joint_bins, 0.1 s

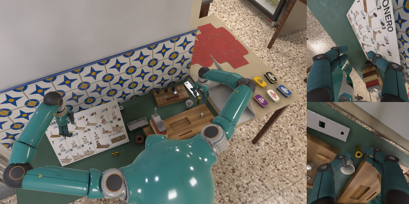R joints 79 83 -94 86 -79 64 -14, 447 -475 73, -3 -2 -100, -86 -51 3, 34, tips 0 -26 146, 12 25 147, -12 25 147. L joints 117 92 -91 109 -66 94 10, 392 336 343, 0 1 -100, 86 -51 0, 47, tips 0 33 145, 12 -32 146, -12 -32 146. Torso joints 482. Base. Camera -273 183 1336, 52 -23 -82, -41 -91 -1

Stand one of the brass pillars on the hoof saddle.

126 126 128 126 128 126 128 69 128 128 128 128 128 128 128 128 128 128 128 128 128 128 128 128 95 128 128 128 128 128 128 128 128 128 128 128 128 128
